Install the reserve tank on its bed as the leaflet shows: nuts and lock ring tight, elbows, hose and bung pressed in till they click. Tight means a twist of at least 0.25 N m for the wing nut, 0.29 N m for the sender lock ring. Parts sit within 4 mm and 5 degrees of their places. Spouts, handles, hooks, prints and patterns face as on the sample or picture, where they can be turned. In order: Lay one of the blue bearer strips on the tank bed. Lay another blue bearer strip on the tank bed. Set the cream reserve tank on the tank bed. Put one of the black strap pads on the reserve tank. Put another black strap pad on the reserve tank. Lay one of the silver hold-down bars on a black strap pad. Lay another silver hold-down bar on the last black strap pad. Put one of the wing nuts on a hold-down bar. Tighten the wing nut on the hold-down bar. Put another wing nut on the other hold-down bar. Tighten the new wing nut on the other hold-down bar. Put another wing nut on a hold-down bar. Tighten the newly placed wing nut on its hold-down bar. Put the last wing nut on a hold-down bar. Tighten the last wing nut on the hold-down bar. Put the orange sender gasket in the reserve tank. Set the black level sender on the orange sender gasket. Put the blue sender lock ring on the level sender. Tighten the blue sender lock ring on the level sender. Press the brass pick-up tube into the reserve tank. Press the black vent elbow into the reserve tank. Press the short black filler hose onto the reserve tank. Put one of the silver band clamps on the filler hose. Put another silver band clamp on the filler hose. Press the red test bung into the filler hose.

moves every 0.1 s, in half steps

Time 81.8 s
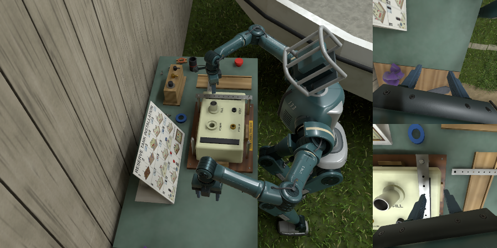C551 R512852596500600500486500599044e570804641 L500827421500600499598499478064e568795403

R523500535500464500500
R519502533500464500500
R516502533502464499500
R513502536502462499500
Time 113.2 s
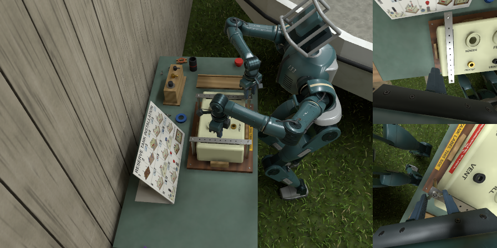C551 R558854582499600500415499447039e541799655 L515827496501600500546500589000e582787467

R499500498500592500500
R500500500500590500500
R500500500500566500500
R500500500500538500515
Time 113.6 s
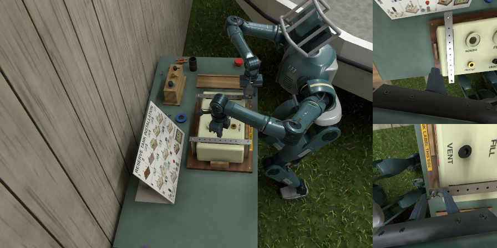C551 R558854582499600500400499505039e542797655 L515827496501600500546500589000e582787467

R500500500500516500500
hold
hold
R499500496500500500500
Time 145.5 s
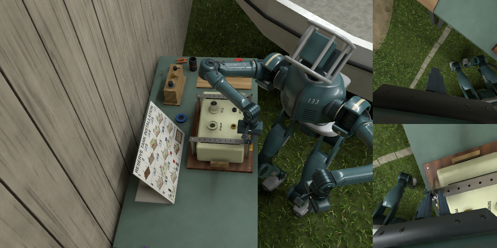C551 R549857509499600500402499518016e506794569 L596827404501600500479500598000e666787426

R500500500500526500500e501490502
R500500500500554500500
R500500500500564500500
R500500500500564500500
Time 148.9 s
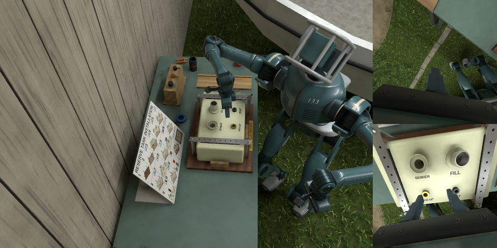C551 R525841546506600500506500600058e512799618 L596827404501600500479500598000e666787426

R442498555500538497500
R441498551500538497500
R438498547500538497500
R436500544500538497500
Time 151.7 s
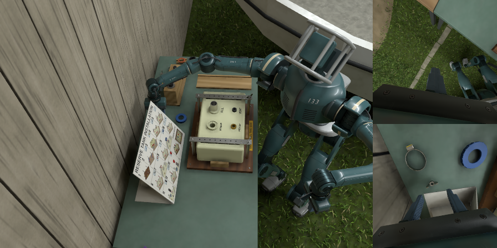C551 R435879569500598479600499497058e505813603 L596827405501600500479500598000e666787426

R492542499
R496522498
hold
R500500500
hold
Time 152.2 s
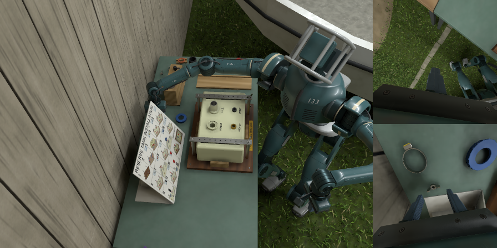C551 R434885569499598479600500496058e505817600 L596827404501600500479500598000e666787426

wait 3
R498502501500496500500
R498506501500492500500
R499514498500484500500
R497518497500478500500
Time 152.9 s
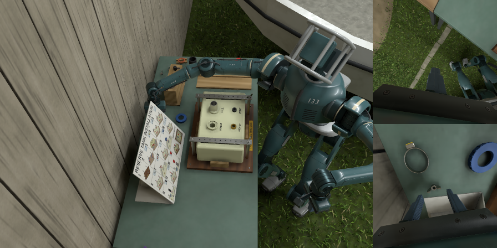C551 R433887569501598479600500502058e504818598 L596827405501600500479500598000e666787426

R497522500500480500500
R497524500500486500500
R500524500500492500500
R500520500
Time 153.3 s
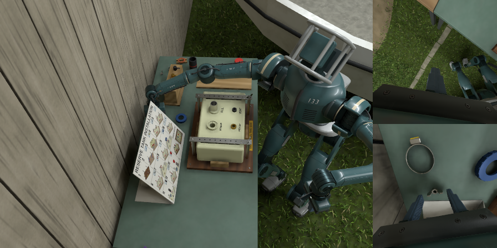C551 R433891569503598479599500514058e504822592 L596827404501600500479500598000e666787426

R498514501
R500508500
hold
hold
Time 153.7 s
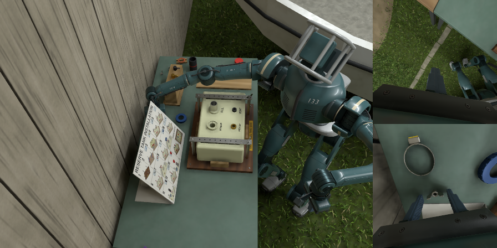C551 R433893569503598479599500514058e504823591 L596827404501600500479500598000e666787426

hold
R500500500500500500460
R500500500500500500460
R500500500500500500460
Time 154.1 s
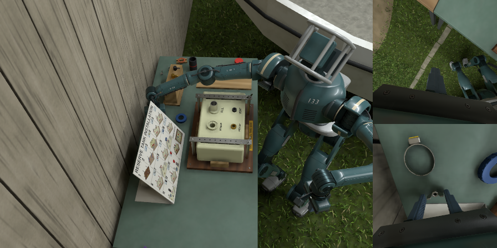C551 R433893569503598479599500514041e504823591 L596827404501600500479500598000e666787426

R500500500500500500460
R500500500500500500490
R500500500500500500490
R500500500500500500490
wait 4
R500488500
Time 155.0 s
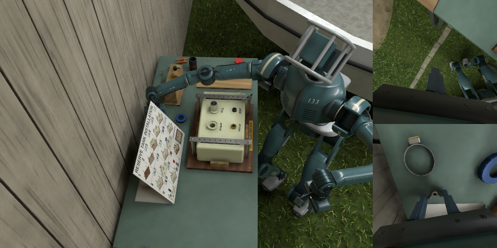C551 R433893569503598479599500514039e504823591 L596827404501600500479500598000e666787426

R500472500
R500448500
R500426500
R500406500
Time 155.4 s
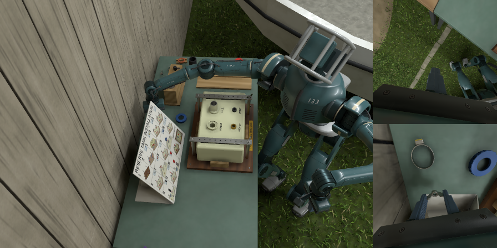C551 R433881569503598479599500514039e504817596 L596827404501600500479500598000e666787426

R500394500
R500390500
R502390499
R504396502502498499500e503450495
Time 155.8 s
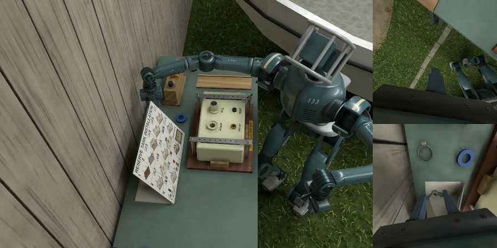C551 R433857569503598479599500514039e504807599 L596827404501600500479500598000e666787426

R508408501502494499500
R520428499500486500500
R531450500500478500500
R542474505500470500500
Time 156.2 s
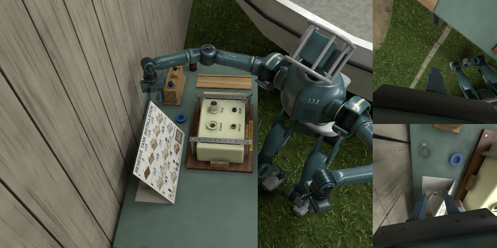C551 R438843570505598480597500526039e506799601 L596827405501600500479500598000e666787426

R551492503500466500500
R555500502499462498500
R553502499499460498500
R550502498500460500500
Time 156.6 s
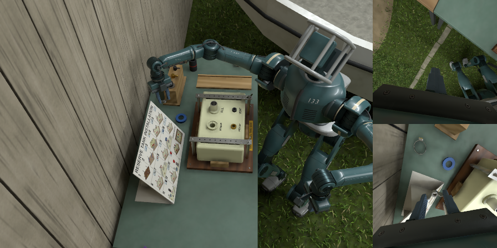C551 R450843570511598482585500552039e509800612 L596827405501600500479500598000e666787426

R549502497500462500500
R547502495499462498500
R545502495500462497500
R543500493500460500500
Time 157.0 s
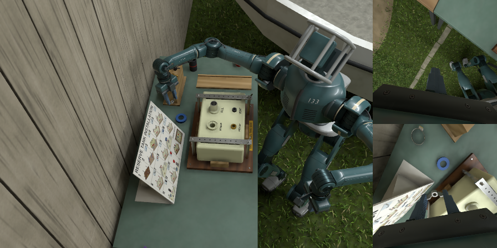C551 R459843569515598486567500574039e512802618 L596827404501600500479500598000e666787426

R542500492500460500500
R541502490500462500500
R537502488499462498500
R534502485499462498500
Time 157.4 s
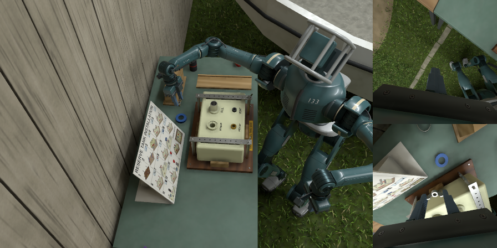C551 R468844567518598491543500590039e513803621 L596827404501600500479500598000e666787426

R533502484502462499500
R532502482502462499500
R530502483500460500500e499490496
R529502482500460500500
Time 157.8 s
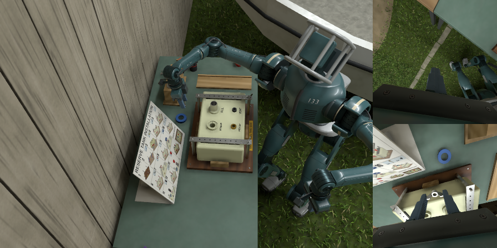C551 R475844563520598497515500599039e513802620 L596828404501600500479500598000e666787426

R526500479500462500500
R524502476499462498500
R521502475499462498500
R520502474500462500500
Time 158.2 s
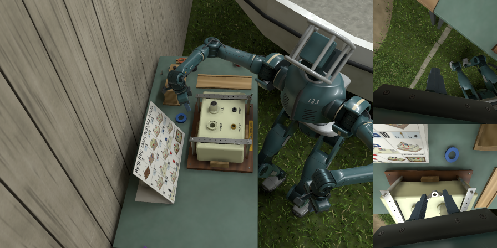C551 R479845558521598502490500599039e512801617 L596827404501600500479500598000e666787426

R519502472500462500500
R517502471500462500500
R516500469500460500500
R512500467500462500500
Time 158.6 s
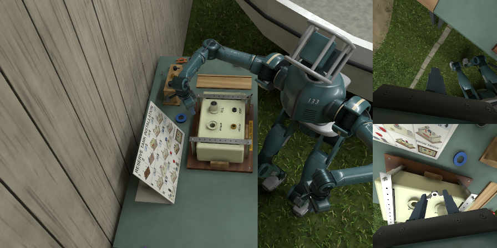C551 R483845551518598509458500591039e509800612 L596827405501600500479500598000e666787426

R511502466500462500500
R508502465500462500500
R507502464500462500500
R506502459500462500500
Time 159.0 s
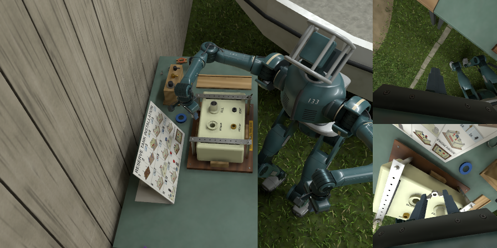C551 R485845544515598514434499575039e507798605 L596827405501600500479500598000e666787426

R505502458498460501500
R502500458498460501500e493486459
R499500457500462500500
R498500453500462500500
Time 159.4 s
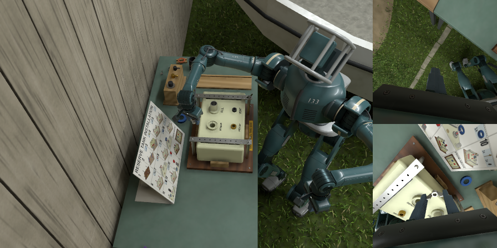C551 R485845534510598518415499553039e505796596 L596827405501600500479500598000e666787426

R497504451500462500500
R493502449500462500500
R493502449499462498500
R492502452498466501500
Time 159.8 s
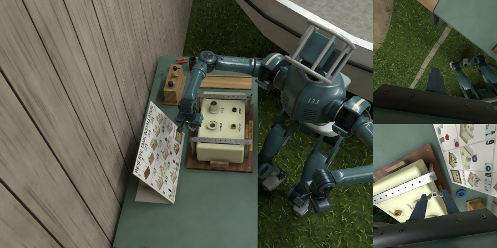C551 R484846523505598520404500527039e504795585 L596827404501600500479500598000e666787426

R493502459498470501500
R495500471500478500500
R493500482500488500500
R497500493500494500500
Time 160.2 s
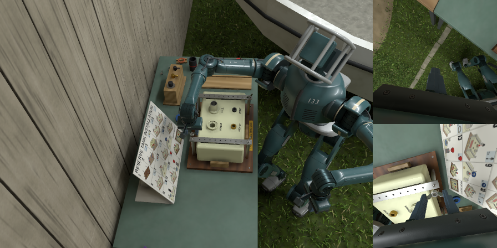C551 R482846518502598521401499513039e505795578 L596827404501600500479500598000e666787426

R499500498
hold
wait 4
R500504500
R500510500
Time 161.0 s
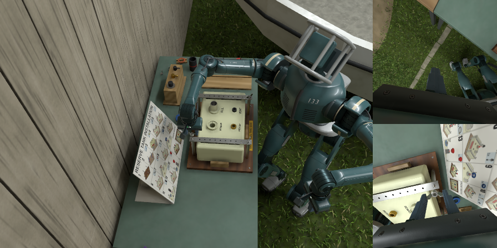C551 R482847518502598520401499513039e505795578 L596827404501600500479500598000e666787426

R500516500
R500520500
R501520502
R501518502
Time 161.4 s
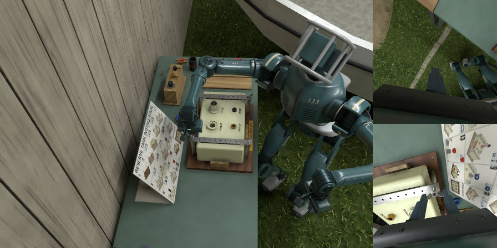C551 R483851518502598521401499513039e504797578 L596827404501600500479500598000e666787426

R500516500
R500514500
R500512500
R500508500
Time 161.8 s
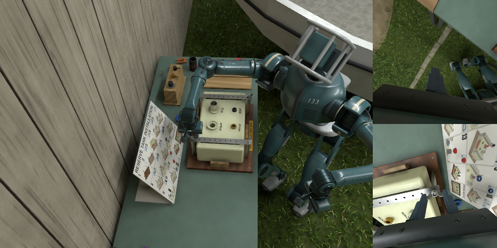C551 R482853518502598521401499513039e504798578 L596827405501600500479500598000e666787426

hold
hold
R502502499500516500500
R502502499500530500500
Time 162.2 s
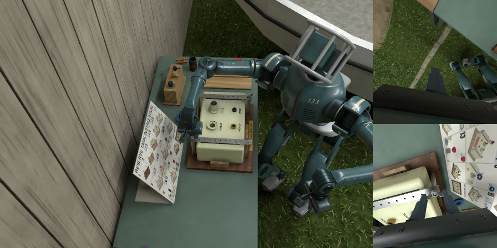C551 R482853518503598520402499520039e504798578 L596827405501600500479500598000e666787426

R502502499500538500500
R502502499500538500500
R502502499500538500500e501496502
R502502499500538500500
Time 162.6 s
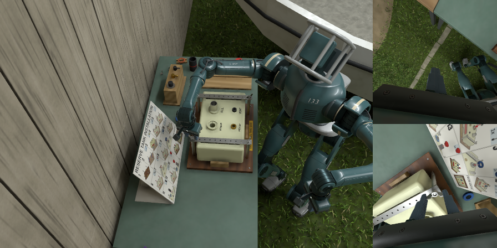C551 R482853518509598519411499546039e504798578 L596827405501600500479500598000e666787426

R502502499500538500500
R500502500500536500515
R500502500500524500500
R500500500
